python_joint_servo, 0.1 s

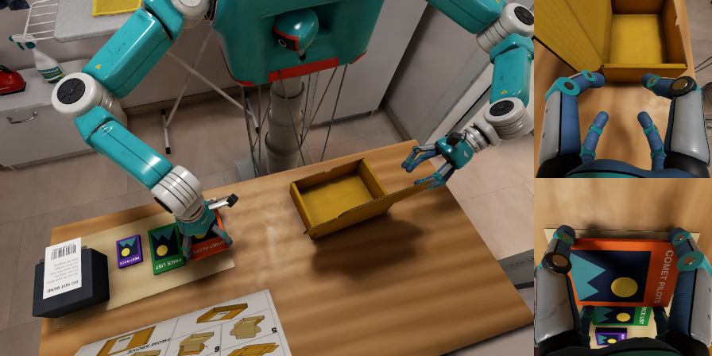R joints 45 66 -47 96 -103 87 -102, 462 -387 49, 1 1 -100, 74 -67 0, 126, tips 0 -72 123, 69 0 123, 0 69 123, -66 0 123. L joints 53 54 -55 89 -67 55 -104, 503 150 101, 5 -76 -65, -68 -50 53, 59, tips 0 36 123, 36 0 123, 0 -36 123, -36 0 123. Torso joints 481. Base. Camera 723 -302 708, -47 14 -87, 30 95 -1
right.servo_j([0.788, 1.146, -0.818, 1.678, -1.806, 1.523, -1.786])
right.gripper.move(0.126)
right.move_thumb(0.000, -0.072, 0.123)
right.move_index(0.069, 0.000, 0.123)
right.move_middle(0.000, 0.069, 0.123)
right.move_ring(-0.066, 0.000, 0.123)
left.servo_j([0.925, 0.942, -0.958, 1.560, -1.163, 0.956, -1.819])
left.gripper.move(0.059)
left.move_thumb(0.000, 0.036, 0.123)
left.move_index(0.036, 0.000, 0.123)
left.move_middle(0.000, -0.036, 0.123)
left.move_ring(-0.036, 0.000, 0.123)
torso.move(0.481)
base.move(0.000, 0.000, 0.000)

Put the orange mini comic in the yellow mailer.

right.servo_j([0.849, 1.160, -0.801, 1.751, -1.755, 1.564, -1.918])
right.gripper.move(0.113)
right.move_thumb(0.000, -0.059, 0.127)
right.move_index(0.043, 0.001, 0.127)
right.move_middle(-0.001, 0.042, 0.127)
right.move_ring(-0.041, 0.001, 0.126)
left.move_thumb(0.000, 0.037, 0.123)
left.move_middle(0.000, -0.037, 0.123)
left.move_ring(-0.037, 0.000, 0.123)
